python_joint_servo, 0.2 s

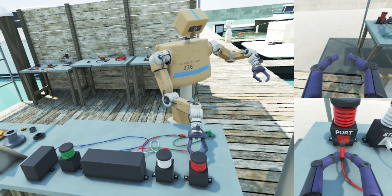R joints 28 3 -14 68 51 -43 93, 579 -430 904, 63 -55 -56, -66 -75 0, 9, tips 0 -15 146, 0 10 146. L joints -21 59 34 120 -54 4 155, 405 370 1069, 72 -51 -47, -58 -81 -1, 23, tips 0 20 146, 0 -19 146. Torso joints 570. Base. Camera 1090 -943 1562, -81 42 -41, 49 87 -8
right.servo_j([0.492, 0.052, -0.241, 1.179, 0.884, -0.753, 1.616])
right.gripper.move(0.009)
right.move_thumb(0.000, -0.015, 0.146)
right.move_index(0.000, 0.010, 0.146)
left.servo_j([-0.368, 1.036, 0.595, 2.098, -0.947, 0.072, 2.705])
left.gripper.move(0.023)
left.move_thumb(0.000, 0.020, 0.146)
left.move_index(0.000, -0.019, 0.146)
torso.move(0.570)
base.move(0.000, 0.000, 0.000)

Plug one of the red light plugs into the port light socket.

right.servo_j([0.492, 0.053, -0.241, 1.179, 0.884, -0.752, 1.616])
right.gripper.move(0.000)
right.move_thumb(0.000, 0.004, 0.138)
right.move_index(0.000, -0.016, 0.132)
left.gripper.move(0.022)
left.move_thumb(0.000, 0.019, 0.146)
